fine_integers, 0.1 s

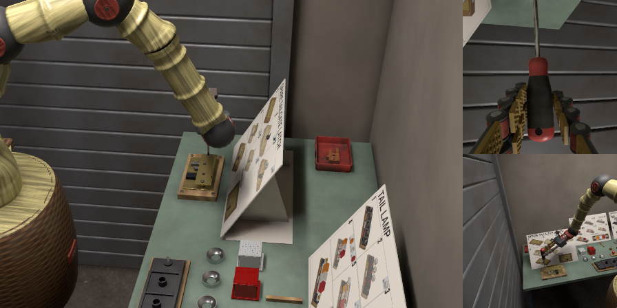R 514 400 205, -18 90 -39, -98 -19 1, 32. Base. Camera 647 -972 1078, -4 80 -59, 100 5 0
51427,40002,20489,-16667,13800,11058,3218,0,0,0

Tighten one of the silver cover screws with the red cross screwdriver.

51394,40062,19957,-16714,13806,10962,0,0,-7,-1
